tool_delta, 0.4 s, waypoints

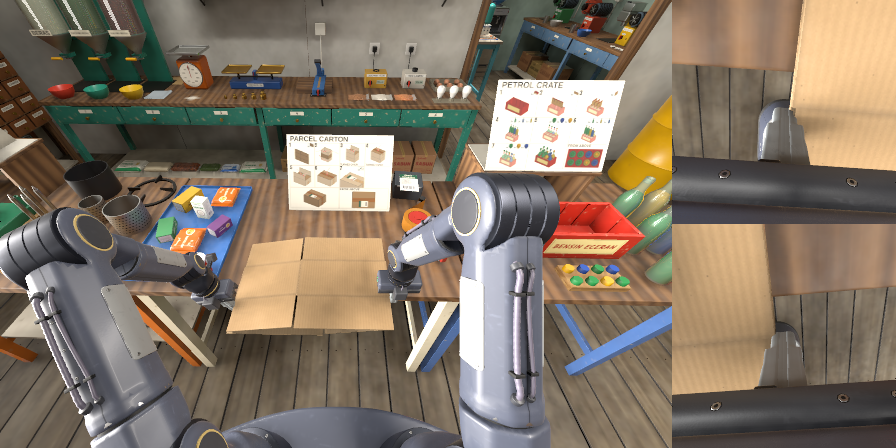R 171 722 412, 3 100 7, 100 -3 -1, 0. L -318 773 414, 24 97 8, 97 -24 0, 0. Base. Head 0 45. Camera 1594, 0 71 71, 100 0 0

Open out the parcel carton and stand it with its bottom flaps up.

R504476438503500498501 L500503502485499499500 B500500500
